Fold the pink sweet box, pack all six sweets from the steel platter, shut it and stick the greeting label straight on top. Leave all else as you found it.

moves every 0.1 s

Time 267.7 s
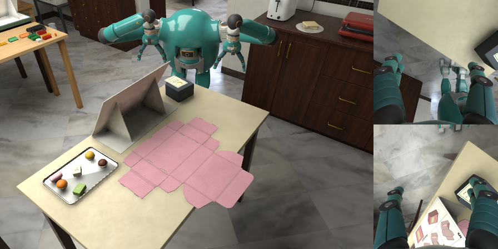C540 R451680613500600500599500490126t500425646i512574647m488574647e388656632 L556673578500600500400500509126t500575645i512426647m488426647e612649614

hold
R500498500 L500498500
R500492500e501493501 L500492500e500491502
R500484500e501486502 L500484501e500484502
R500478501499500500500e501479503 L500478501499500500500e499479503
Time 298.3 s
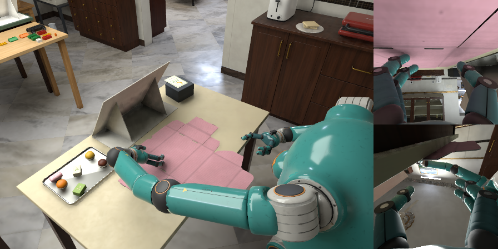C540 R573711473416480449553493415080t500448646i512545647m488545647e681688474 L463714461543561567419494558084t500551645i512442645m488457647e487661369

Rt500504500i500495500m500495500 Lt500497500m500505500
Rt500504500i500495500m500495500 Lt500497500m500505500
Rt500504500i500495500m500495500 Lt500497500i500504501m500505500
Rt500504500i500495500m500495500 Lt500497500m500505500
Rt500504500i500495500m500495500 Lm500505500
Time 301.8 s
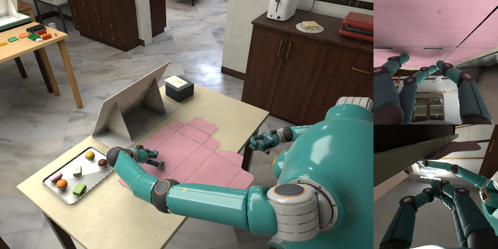C540 R573711473416480449553493415000t500500642i512498644m488498644e681688474 L463714461543561567419493558023t500509645i512441645m488496647e487661369

Rt500522484i500482489m500482489 Lt500499499i500506502m500502499
Lt500491495i500515502m500509496
Lt500481488i500525501m500517491
Lt500472481i500535499m500524486
Lt500476483
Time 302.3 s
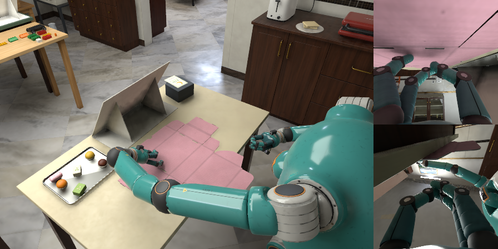C540 R573711473416480449553493415000t500500642i512497643m488497643e681688474 L463714461543561567419494558000t500495638i512456646m488501644e487661369

Lt500481487i500529498m500521487
Ri500483489m500483489 Lt500485491i500520498m500517489
Li500516498m500514491
hold
Li500510499m500515491
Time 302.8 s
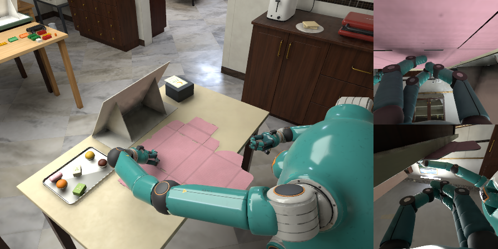C540 R573711473416480449553493415000t500500641i512497643m488497643e681688474 L463714462542561567419492558000t500488636i512476643m488504642e487661369

R498511500 L498509499
R497532498499501500500 L498512499
R493543492 L498513499i500505500
R485540483
R476528474 Lt500490492
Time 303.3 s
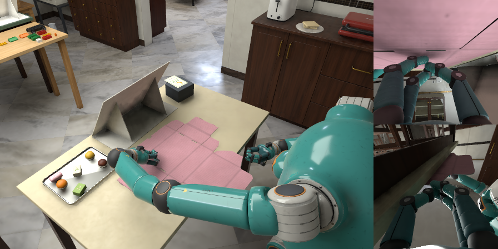C540 R568728468416479450552492415000t500500641i512497643m488497643e673696469 L463715462542561567419492558000t500488636i512479642m488504642e487661369

R470512466
R467502462 Lt500490493
R466498460
R470490465501501499500 Lt500490492
R479472476501502498500
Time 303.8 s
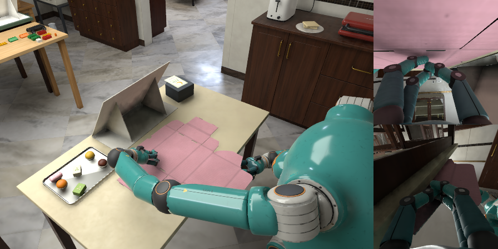C540 R553727449416480450552493415000t500500641i512497643m488497643e666704462 L463715462542561567419492558000t500488636i512479642m488504642e487661369

R484463487502503497500
R482470495502503497500
R478478499502503498500
R476480500501503498500
R475481500501503498500
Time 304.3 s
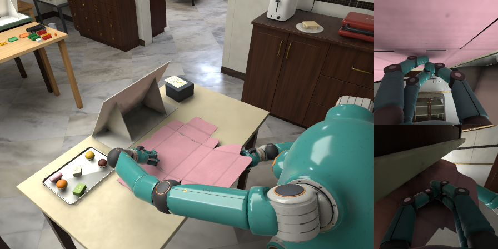C540 R543712445412485454547493412000t500500641i512497643m488497643e666702467 L463715462542561567419492558000t500487636i512479642m488504642e487661369

R475483499502503497500
R475483498503503497500
R475483498503503498500
R470483496504504496500
R459481491507505493500i500482489m500482489
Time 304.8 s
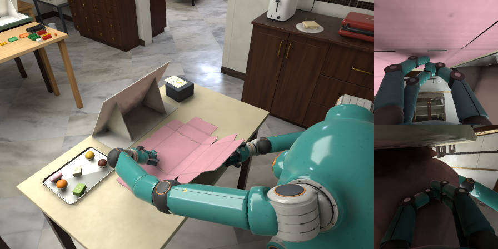C540 R529703443409493459541496409000t500500641i512497643m488497643e655700478 L463715462542561568419491558000t500488636i512480642m488505642e487661369

R455485491509505492500
R460497496509504493500i500483489m500483489 L498512498
R464507500508503493500
R465510501508503493500
R467508500509502493500
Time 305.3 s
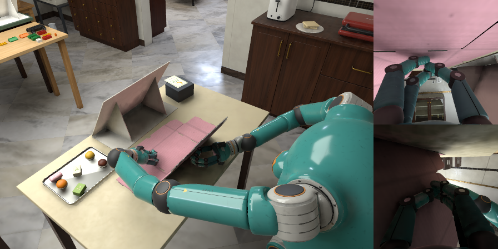C540 R506702441406512468533508406000t500501641i512497643m488497643e627688495 L463715462542561568419491558000t500487636i512481641m488504642e487661369

R473504500510502492500
R477501502512502491500
R479501503513502490500
R481501503513501489500
R483500503512499489500
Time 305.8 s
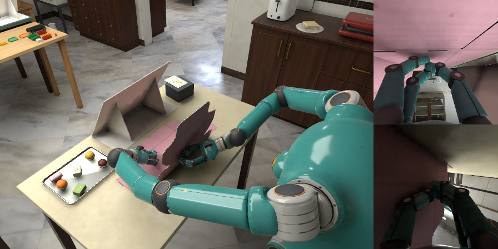C540 R495703443409533477531524408000t500501641i512497643m488497643e604669503 L463715462542561568419491558000t500488636i512481641m488505642e487661369

R484499503512498490500
R484500503512498490500
R484501504511498489500
R485501504510497488500
R487502503510497488500
